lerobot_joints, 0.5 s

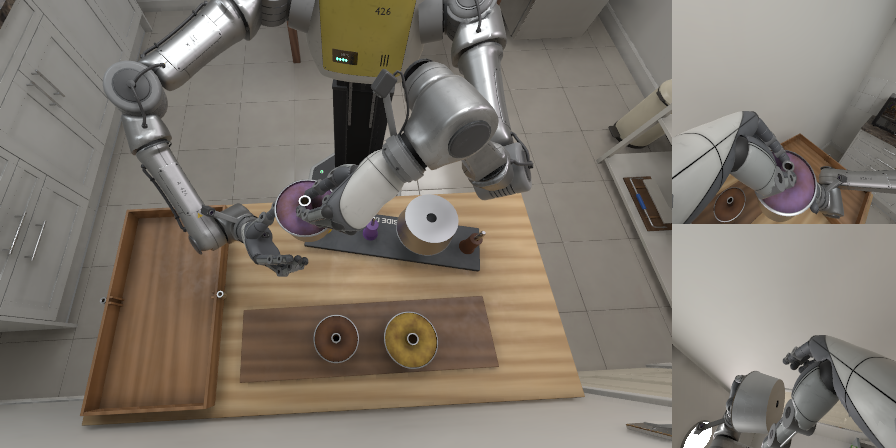R joints 77 52 -100 80 -104 -69 -38, 660 -85 411, -24 66 71, 94 35 0, 104, tips 9 -9 133, 25 112 135, 6 112 135, -11 112 131. L joints 69 28 -20 109 66 -87 74, 647 -37 507, -17 -69 -71, -97 25 -1, 5, tips 16 -36 134, 17 -65 135, 7 -48 68, -11 -47 60. Torso joints 812. Base. Camera 852 42 937, -38 -7 -92, -14 99 -1
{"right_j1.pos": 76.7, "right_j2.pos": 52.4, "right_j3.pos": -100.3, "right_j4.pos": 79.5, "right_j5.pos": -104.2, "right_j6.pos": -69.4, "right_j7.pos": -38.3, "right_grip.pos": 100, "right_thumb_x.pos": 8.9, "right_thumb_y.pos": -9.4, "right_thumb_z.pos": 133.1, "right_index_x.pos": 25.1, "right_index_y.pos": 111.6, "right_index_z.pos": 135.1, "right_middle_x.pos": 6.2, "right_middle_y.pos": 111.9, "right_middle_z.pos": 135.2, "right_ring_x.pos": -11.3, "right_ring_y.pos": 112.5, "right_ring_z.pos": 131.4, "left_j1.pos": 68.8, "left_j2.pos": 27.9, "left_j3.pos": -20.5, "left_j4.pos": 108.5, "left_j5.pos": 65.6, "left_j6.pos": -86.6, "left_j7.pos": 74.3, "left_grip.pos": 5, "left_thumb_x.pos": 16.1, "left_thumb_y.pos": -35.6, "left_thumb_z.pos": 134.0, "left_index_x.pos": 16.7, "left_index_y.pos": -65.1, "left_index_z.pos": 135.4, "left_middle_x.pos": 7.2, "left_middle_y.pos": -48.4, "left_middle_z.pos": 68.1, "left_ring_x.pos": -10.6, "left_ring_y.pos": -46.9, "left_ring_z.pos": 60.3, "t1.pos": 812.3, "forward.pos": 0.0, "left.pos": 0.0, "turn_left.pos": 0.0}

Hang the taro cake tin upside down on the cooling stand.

{"right_j1.pos": 78.2, "right_j2.pos": 52.4, "right_j3.pos": -98.6, "right_j4.pos": 83.8, "right_j5.pos": -101.6, "right_j6.pos": -66.0, "right_j7.pos": -41.7, "right_grip.pos": 99, "right_thumb_x.pos": 8.4, "right_thumb_y.pos": -9.4, "right_thumb_z.pos": 132.7, "right_index_x.pos": 25.1, "right_index_y.pos": 111.7, "right_index_z.pos": 135.4, "right_middle_x.pos": 6.1, "right_middle_y.pos": 112.0, "right_middle_z.pos": 135.2, "right_ring_x.pos": -11.3, "right_ring_y.pos": 111.7, "right_ring_z.pos": 131.3, "left_j1.pos": 68.9, "left_j2.pos": 27.9, "left_j3.pos": -20.4, "left_j4.pos": 108.4, "left_j5.pos": 65.7, "left_j6.pos": -86.6, "left_j7.pos": 74.2, "left_grip.pos": 0, "left_thumb_x.pos": 17.1, "left_thumb_y.pos": -51.4, "left_thumb_z.pos": 129.0, "left_index_x.pos": 19.1, "left_index_y.pos": -50.4, "left_index_z.pos": 130.5, "left_middle_x.pos": 7.2, "left_middle_y.pos": -47.9, "left_middle_z.pos": 68.4, "left_ring_x.pos": -10.6, "left_ring_y.pos": -46.9, "left_ring_z.pos": 60.3, "t1.pos": 812.3, "forward.pos": 0.1, "left.pos": -0.1, "turn_left.pos": 0.0}
